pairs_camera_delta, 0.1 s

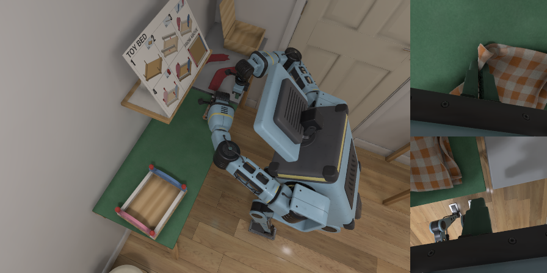R 176 -220 1408, -6 50 87, 39 -79 48, 0. L 23 -96 1410, -25 41 88, 42 -77 48, 4. Base. Camera 1965, 6 -50 -86

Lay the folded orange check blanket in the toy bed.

R: position x=+0 y=+0 z=+0 | L: position x=+0 y=+0 z=+2 rotation rx=+0.0 ry=+0.1 rz=+0.0 grip=-4 | base forward=+0 left=+0 turn_left=+0.0
